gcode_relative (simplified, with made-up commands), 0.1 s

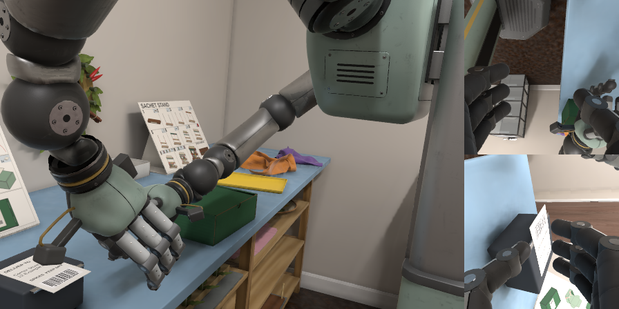R 353 327 108, 3 95 -32, 1 32 95, 21, tips 0 -20 145, 23 19 147, 0 18 146, -23 18 146. L 223 410 153, -1 -57 -82, 100 0 0, 66, tips 0 43 145, 23 -41 147, 0 -41 147, -23 -40 147. Base. Camera -129 791 391, 50 -85 -18, -85 -52 8

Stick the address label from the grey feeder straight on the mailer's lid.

T1 G91 G1 X0.6 Y10.7 Z-8.2 A1.6 B-0.1 C-0.3 S20.7
T2 G91 G1 X0.0 Y0.0 Z0.0 A0.0 B0.0 C0.0 S66.6
